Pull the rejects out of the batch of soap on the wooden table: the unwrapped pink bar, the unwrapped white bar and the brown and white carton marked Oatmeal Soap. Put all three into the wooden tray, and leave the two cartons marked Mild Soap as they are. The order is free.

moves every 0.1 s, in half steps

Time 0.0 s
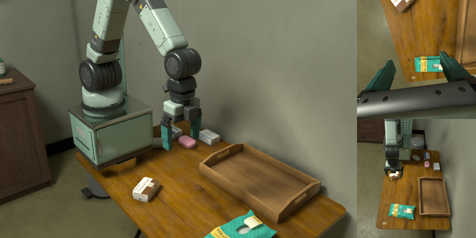C526 R503616453500600500577500564094e459505498

R500500500500500500483
R502504514
R501510536
R505516561
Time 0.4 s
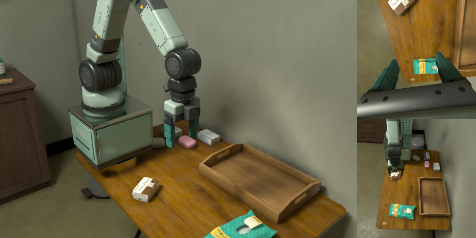C526 R503617458500600500577500564077e459505500

R506522584
R508526599
R509528603
R507528601
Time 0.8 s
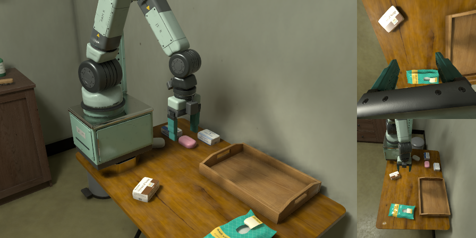C526 R505623480500600500577500564077e459503507

R507528601
R506530600
R506532603500498500500
R507532601
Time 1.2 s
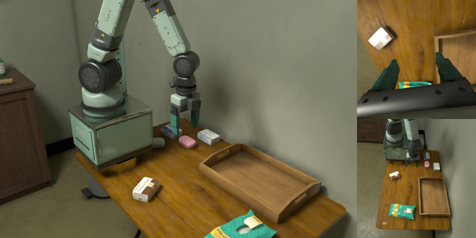C526 R507630502500600499576501565077e463503514

R506532600
R508534599
R507536601
R508538599
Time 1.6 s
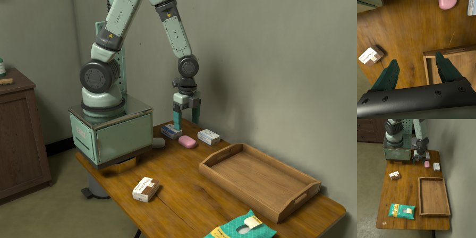C526 R509638524500600499576501565077e471506522

R506540597
R506544594
R508546593
R508550593502498499500
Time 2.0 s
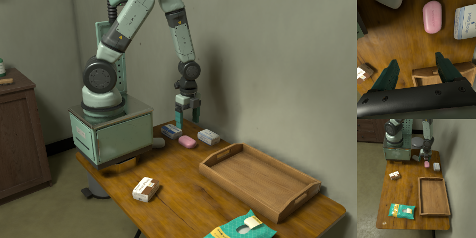C526 R510648545500600499576501565077e481512536

R506554587
R506564581
R505574574
R503568550
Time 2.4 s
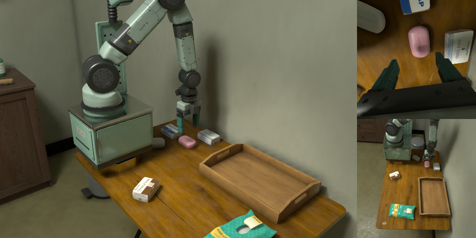C526 R511662562500600499576500565077e491523552

R502554527
R502536512
R501514502
hold
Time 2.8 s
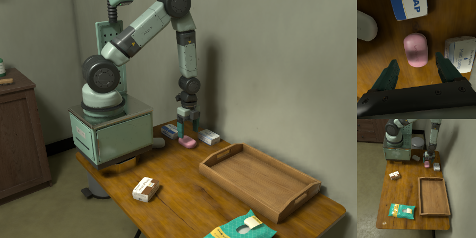C526 R512669564500600500576500565077e495530557

hold
R498500501
R497514505501502502500
R493528511501504502500
R495544510
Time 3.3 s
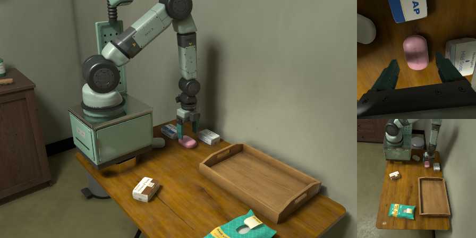C526 R511672565500600500577500564077e497533558

R498550504500502500500
R500540500
R500522500500502500475
R500512500
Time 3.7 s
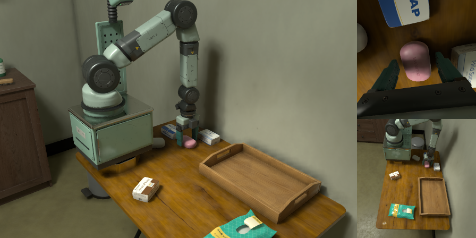C526 R511680566499600500578500563077e501541561

R500506500
hold
hold
R500500500
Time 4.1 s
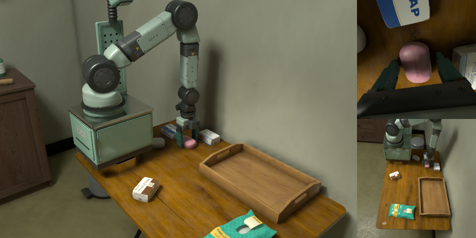C526 R511681566499600500578500563073e502541561

hold
hold
hold
hold
R503476497
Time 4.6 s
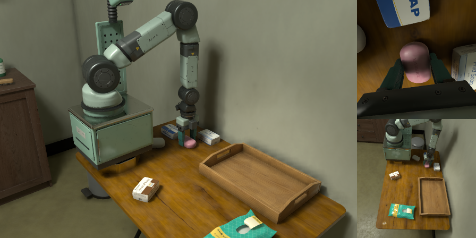C526 R511681566499600500578500563055e502541561

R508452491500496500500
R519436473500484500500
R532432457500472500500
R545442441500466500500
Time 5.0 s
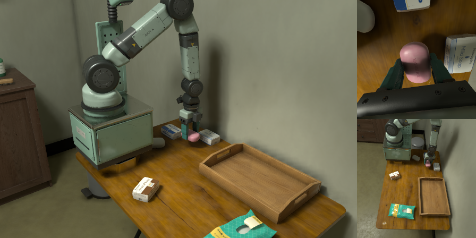C526 R515668560500600500570500572055e497530552

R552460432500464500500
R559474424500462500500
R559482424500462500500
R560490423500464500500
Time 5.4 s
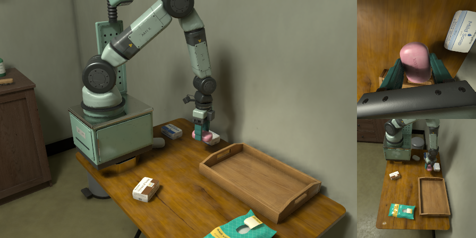C526 R527662544500600500547500588055e499527534

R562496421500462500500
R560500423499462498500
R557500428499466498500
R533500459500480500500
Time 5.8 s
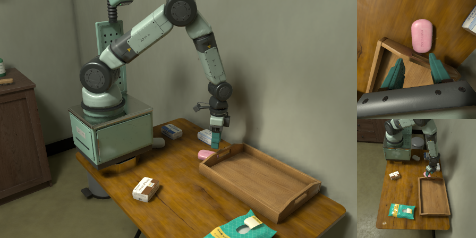C526 R540661528500600500521500598052e502531518

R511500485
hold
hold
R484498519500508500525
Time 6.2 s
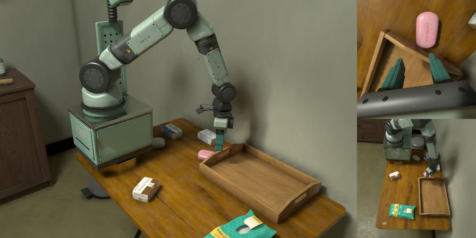C526 R541661526500600500518500598052e502531516

R467496536500516500500
R459508545500520500500
R462524542500520500500
R473536530500520500500
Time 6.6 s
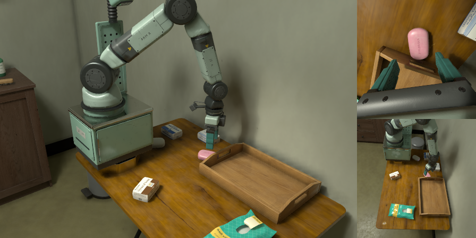C526 R534663534500600500531500595077e502530525

R486540517500516500500
R494526505500508500500
R498508501
R500502500
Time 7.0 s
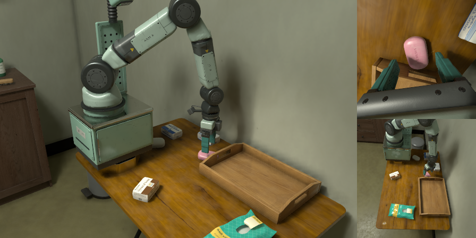C526 R532669536500600500538500592077e504533529

hold
R500502500
R500516500
R500532500
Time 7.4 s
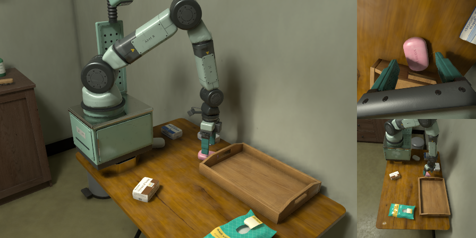C526 R532671536500600500538500593077e505535529

R503544500
R503548500
R500538500
R500524500500500500475
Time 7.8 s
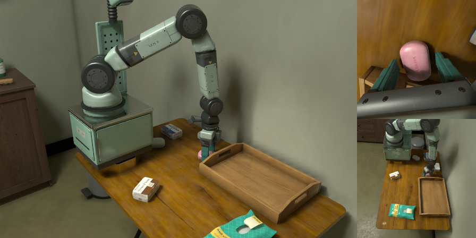C526 R532680536500600500538500593077e510543530

R500512500
R500506500
hold
hold
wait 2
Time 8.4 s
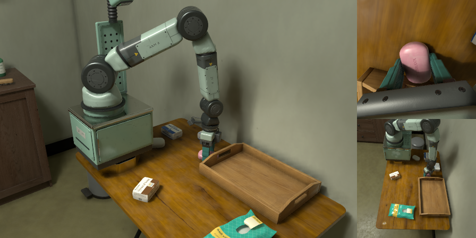C526 R532681536500600500538500593055e511544531

hold
R502476499
R502448496500498500500
R508422488500488500500
R517408480500476500500
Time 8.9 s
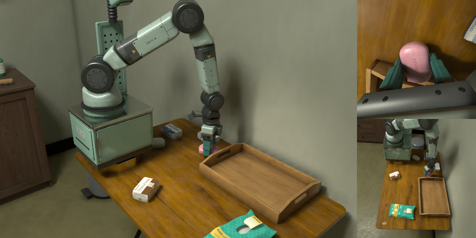C526 R533671535500600500534500594055e506536528

R529406463500472500500
R540414448499470498500
R551432436500468500500
R558450427500468500500
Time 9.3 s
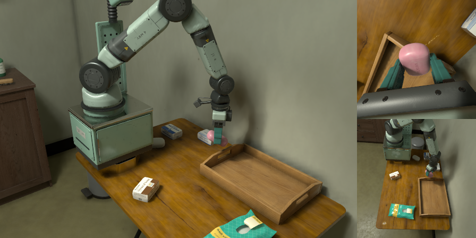C526 R541653525500600500512500599054e497526514

R565466419500470500500
R565480419500470500500
R567490415500468500500
R567498415500468500500
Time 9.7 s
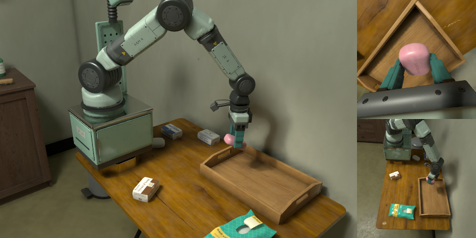C526 R556647506500600500488500599054e498531500

R568500416499470498500
R568500416499470498500
R568502416500468500500
R567508415500468500500
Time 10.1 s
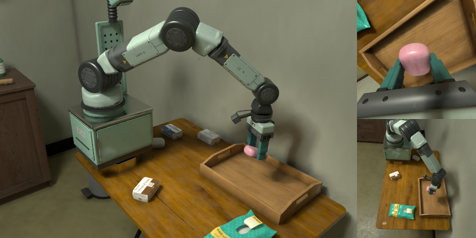C526 R570648487499600500464500593054e502544489

R560530423500468497500
R553556436500468497500
R535582457499470498500
R517598480499470498500
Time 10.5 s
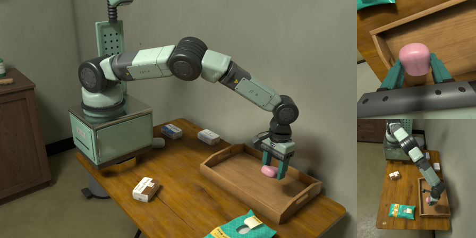C526 R581659473500600501443499582054e508565484

R509594495499480498500
R503582500499490498500
R501554502
R501530502
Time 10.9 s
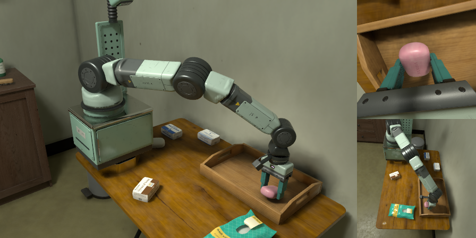C526 R582676473500600500435500576054e511578484

R501516502
R500510500
hold
hold
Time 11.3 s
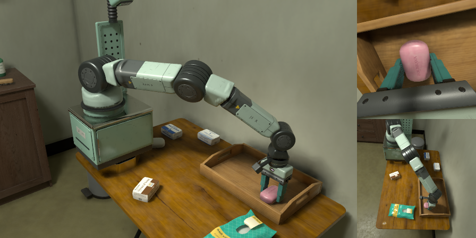C526 R582679473501600500435500576054e512580484

R500504500
R500506500500500500521
hold
hold
hold
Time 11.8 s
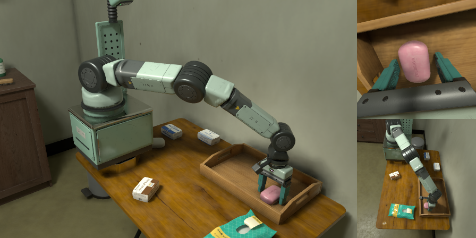C526 R582679473501600500435500576075e512580484

hold
hold
R498474501
R496448501e487458488
R479434500502496499500
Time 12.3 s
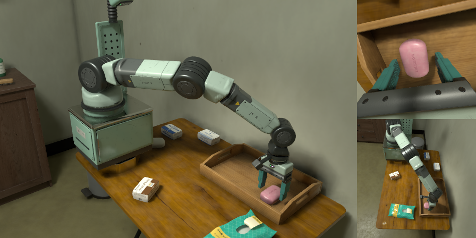C526 R582674473501600500435501576075e510576483

R453440500503490497507
R423458502505488496500
R400482503506486495500
R390496504506486495500
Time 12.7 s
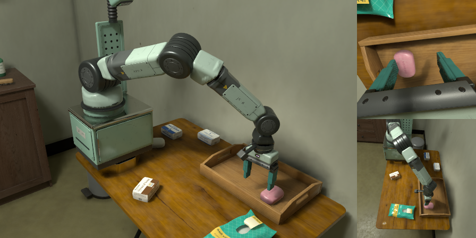C526 R566665473504600503429501571082e499556475

R388500504506486498500
R389500505506486498500
R389500505506486498500
R386500505506486498500
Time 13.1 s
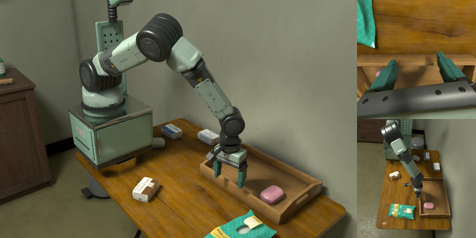C526 R541665474507600507422501563082e486543469

R389500505506486498500
R390500504506486498500
R389500505507486496500
R390502504509486498500
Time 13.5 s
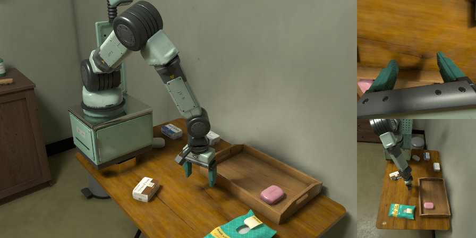C526 R517664475509599512416501554082e472535464

R389502505507486499500
R389502505506486498500
R389502505506486498500
R386506505507486499500
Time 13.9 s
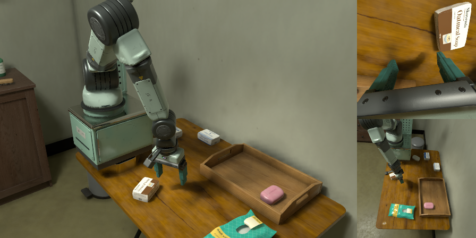C526 R492665477509598518410500544082e457532459

R393508507506488498500
R417512507504490499500
R441514505503494500500
R470510502
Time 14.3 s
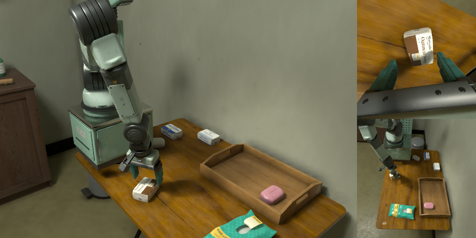C526 R474667478509597522407500538082e447532456

R490504501
hold
hold
hold
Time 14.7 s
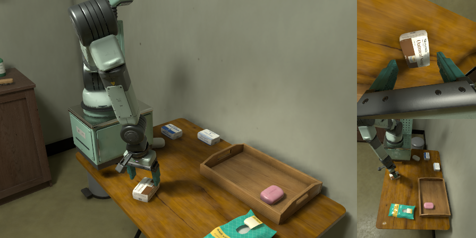C526 R473668478509597522407500538082e447532456

R501514502
R501530504500502500500
R501540507
R502540509
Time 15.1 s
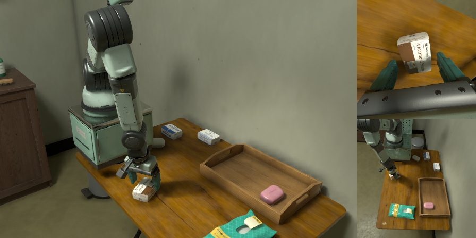C526 R473674479509597522408500538082e457536456

R502532506
R503522503500500500476
R501512502
R500506503
